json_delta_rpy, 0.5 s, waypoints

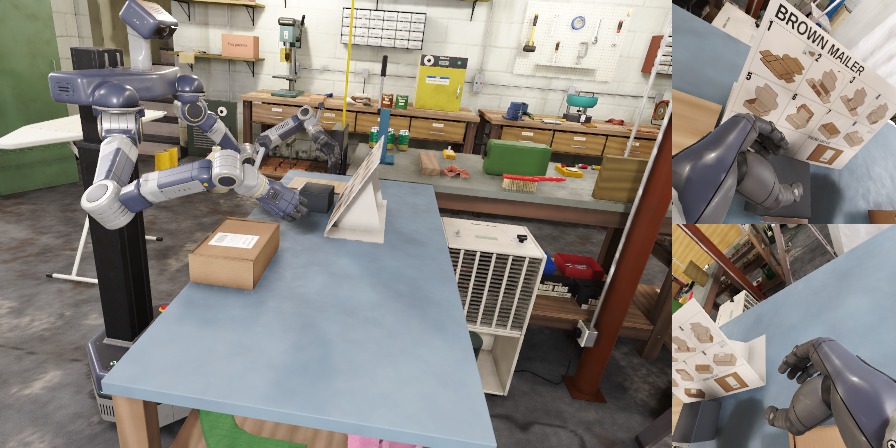R 591 -245 178, 2 91 -41, 91 -18 -37, 45, tips 15 17 124, 21 77 125, 4 77 125, -12 77 122, -28 79 110. L 591 257 175, 2 -91 -41, -91 -19 37, 45, tips 15 -17 125, 21 -77 125, 4 -77 125, -12 -77 122, -28 -79 110. Base. Camera 850 -1329 575, -12 92 -38, 99 15 7

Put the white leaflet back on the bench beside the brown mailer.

{"right": {"position": {"x": -0.1, "y": 1.2, "z": 0.3}, "thumb": {"thumb_x": 0.1, "thumb_y": -0.2, "thumb_z": 0.0}, "index": {"index_x": 0.0, "index_y": 0.1, "index_z": 0.0}, "middle": {"middle_x": 0.0, "middle_y": 0.1, "middle_z": 0.0}, "ring": {"ring_x": 0.0, "ring_y": 0.1, "ring_z": 0.0}, "little": {"little_x": 0.0, "little_y": 0.2, "little_z": 0.0}}, "left": {"position": {"x": -0.1, "y": 1.1, "z": -0.2}, "thumb": {"thumb_x": 0.1, "thumb_y": 0.2, "thumb_z": 0.0}, "middle": {"middle_x": 0.1, "middle_y": -0.3, "middle_z": -0.1}, "ring": {"ring_x": 0.1, "ring_y": 0.6, "ring_z": -0.1}, "little": {"little_x": 0.0, "little_y": -0.2, "little_z": 0.0}}, "base": {"forward": 31.7, "left": 102.6, "turn_left": 1.2}}
